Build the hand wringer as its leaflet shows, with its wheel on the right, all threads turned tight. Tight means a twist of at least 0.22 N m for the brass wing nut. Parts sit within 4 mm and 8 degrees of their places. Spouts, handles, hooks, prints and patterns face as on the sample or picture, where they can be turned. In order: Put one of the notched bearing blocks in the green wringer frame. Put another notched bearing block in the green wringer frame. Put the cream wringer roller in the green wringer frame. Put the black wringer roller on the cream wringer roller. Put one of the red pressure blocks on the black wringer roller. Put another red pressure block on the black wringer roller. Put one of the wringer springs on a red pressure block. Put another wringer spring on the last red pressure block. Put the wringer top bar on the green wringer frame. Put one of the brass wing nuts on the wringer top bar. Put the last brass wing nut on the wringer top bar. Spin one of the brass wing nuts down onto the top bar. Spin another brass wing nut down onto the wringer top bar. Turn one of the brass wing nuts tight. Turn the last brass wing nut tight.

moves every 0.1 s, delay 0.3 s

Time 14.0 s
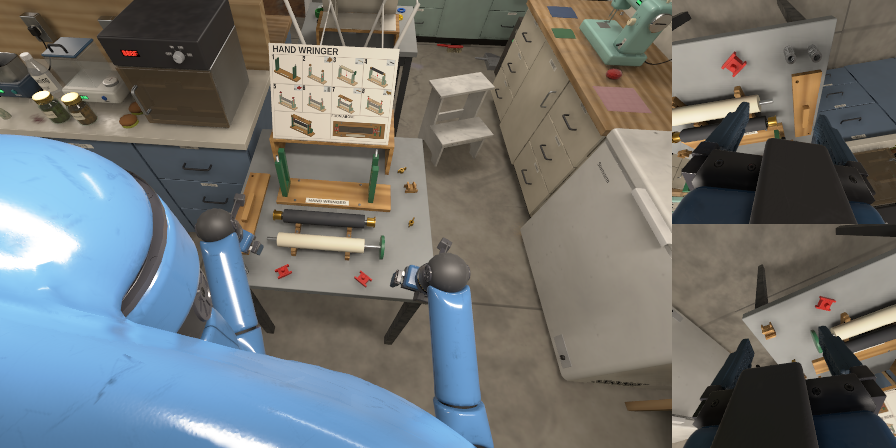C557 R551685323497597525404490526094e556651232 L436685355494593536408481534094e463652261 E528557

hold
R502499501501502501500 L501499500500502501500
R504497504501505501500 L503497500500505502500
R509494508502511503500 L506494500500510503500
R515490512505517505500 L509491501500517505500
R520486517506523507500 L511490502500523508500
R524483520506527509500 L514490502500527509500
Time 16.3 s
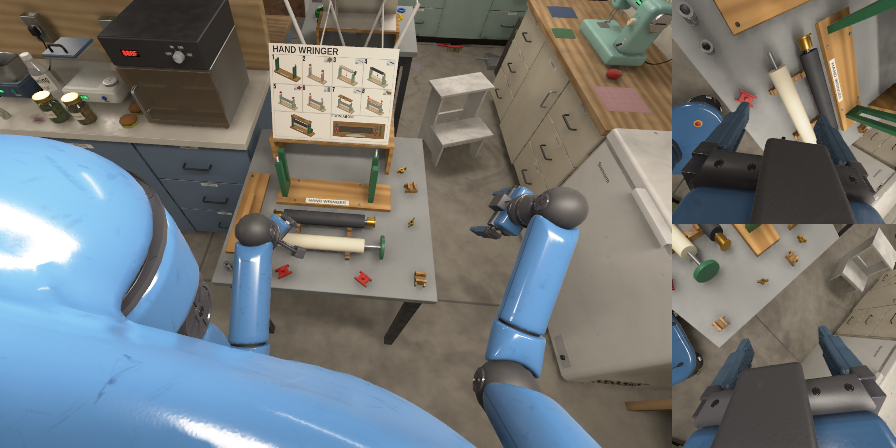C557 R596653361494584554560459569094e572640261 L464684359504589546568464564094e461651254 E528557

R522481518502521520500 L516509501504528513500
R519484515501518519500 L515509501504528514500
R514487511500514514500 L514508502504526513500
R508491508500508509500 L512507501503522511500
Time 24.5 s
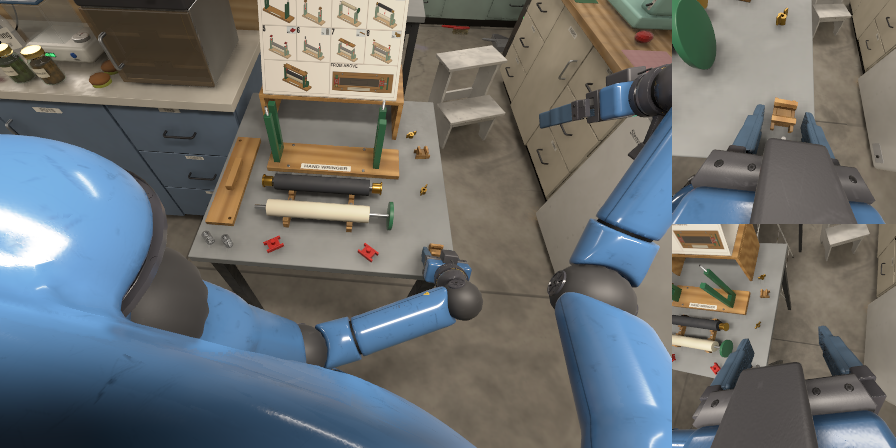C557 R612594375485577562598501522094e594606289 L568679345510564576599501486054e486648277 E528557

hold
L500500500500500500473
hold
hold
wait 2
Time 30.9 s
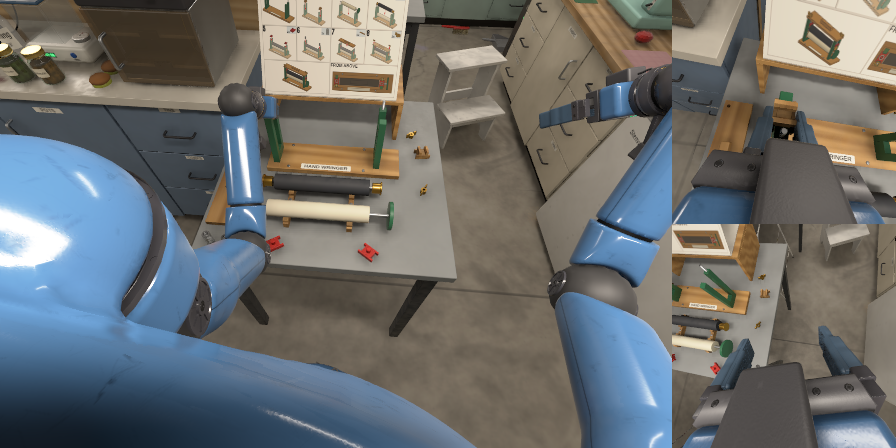C557 R612594375485577562598501522094e594606289 L454637435507564576600500492031e456636320 E528557

L500532499
L500533499
L500532500
L500528500
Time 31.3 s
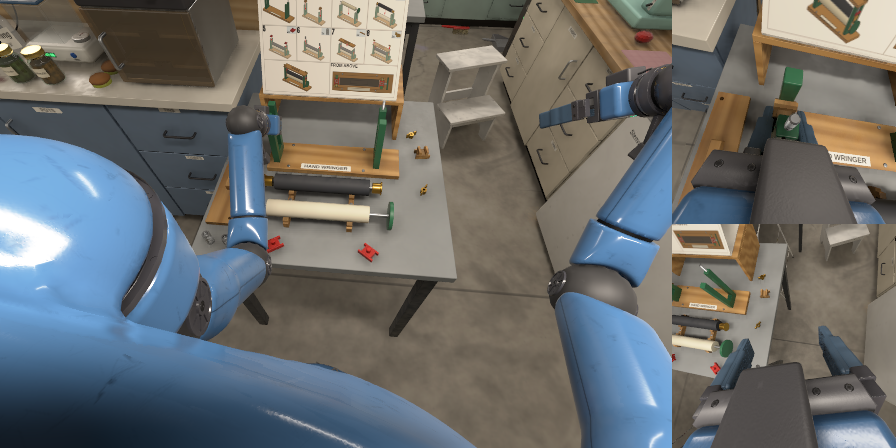C557 R612594375485577562598501522094e594606289 L454652435507564576600500492031e457640315 E528557

L500521500
L500514499
L500509499
hold
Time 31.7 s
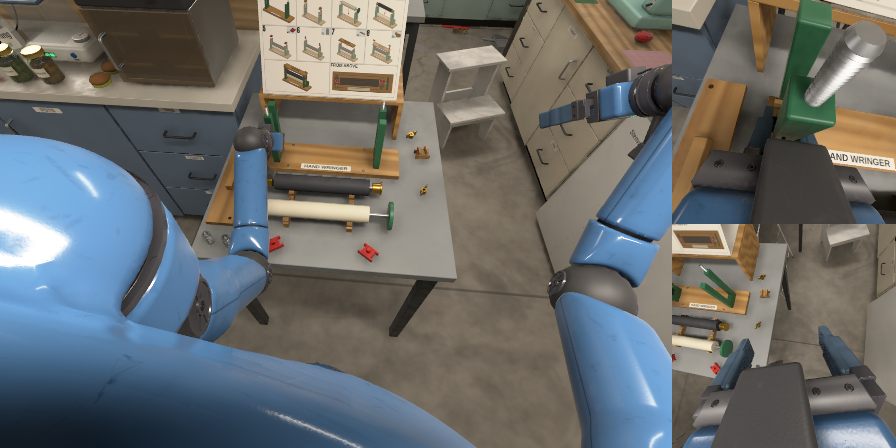C557 R612594375485577562598501522094e594606289 L454664435506564576600500492031e457641312 E528557

hold
L500500500500500500518
hold
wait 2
L500500500
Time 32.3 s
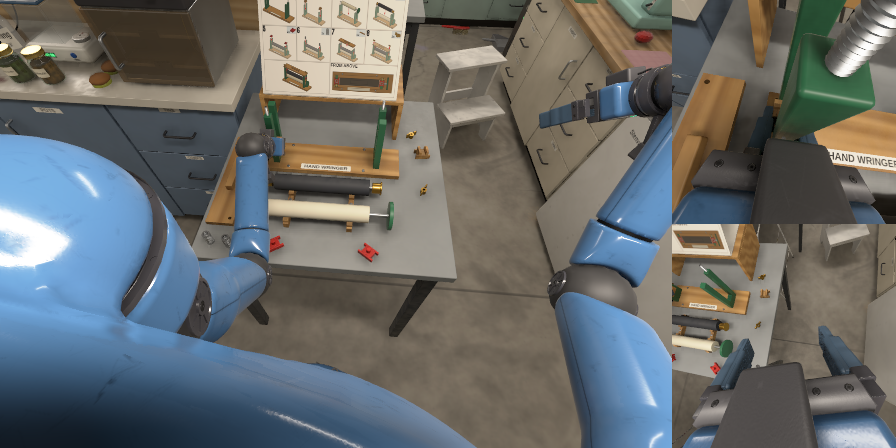C557 R612594375485577562598501522094e594606289 L454667435506564577600500492031e457642311 E528557

hold
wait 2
L499496495
L499491490
L498484482
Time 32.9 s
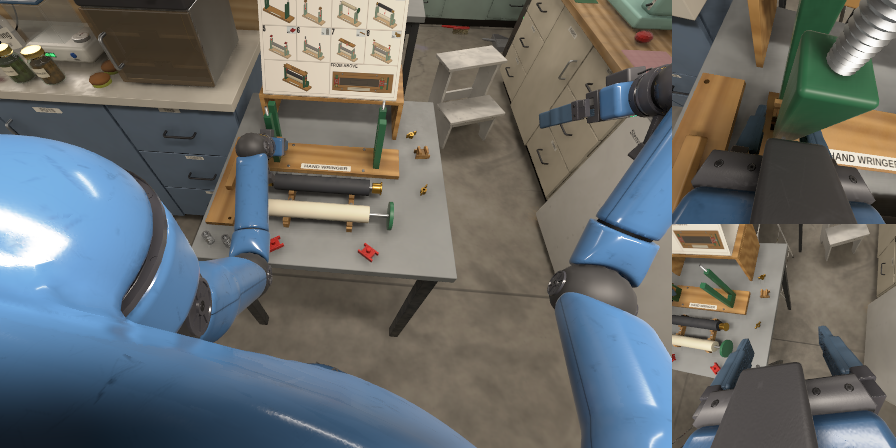C557 R612594375485577562598501522094e594606289 L454667435506564577600500492049e457642311 E528557

L498478474500501501500
L500476468499504505500
L503477468498508510500
L508485473498515517500
